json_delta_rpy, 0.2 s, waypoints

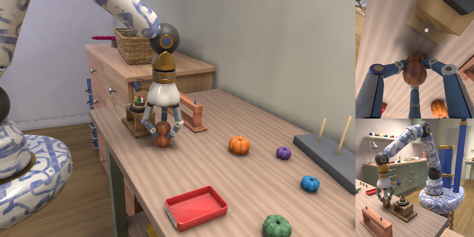R 457 -129 44, -1 0 -100, 100 -8 -1, 29, tips 0 -23 146, 20 11 146, -19 11 146. Base. Camera 135 -683 391, 50 75 -43, 84 -54 3

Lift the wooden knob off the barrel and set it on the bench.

{"arm": {"position": {"x": 0.2, "y": -0.8, "z": -1.9}, "rotation": {"roll": 0.0, "pitch": -0.1, "yaw": 0.3}, "grip": 0.10, "thumb": {"thumb_x": 0.0, "thumb_y": 6.0, "thumb_z": -2.0}, "index": {"index_x": -9.0, "index_y": -5.0, "index_z": -4.0}, "middle": {"middle_x": 7.0, "middle_y": -4.0, "middle_z": -3.0}}, "base": {"forward": -0.2, "left": 0.1, "turn_left": 0.0}}
